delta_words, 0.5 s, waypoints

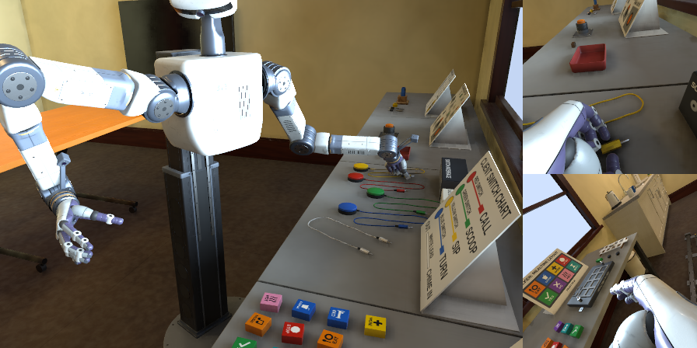R -357 425 798, 93 31 -21, -23 5 -97, 96, tips 15 -12 123, 21 106 124, 4 106 125, -13 107 122, -28 104 102. L 583 619 1588, 50 86 -5, -10 0 -100, 10, tips 18 -29 106, 18 -65 107, 6 -43 74, -10 -40 66, -21 -39 60. Base. Camera 620, -1 35 94, 100 3 0

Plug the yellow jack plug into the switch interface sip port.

R up 1 L down 8 away 4 ccw 1 open 1t500500500i500500500m500500499r500500500l500500500 B500500500
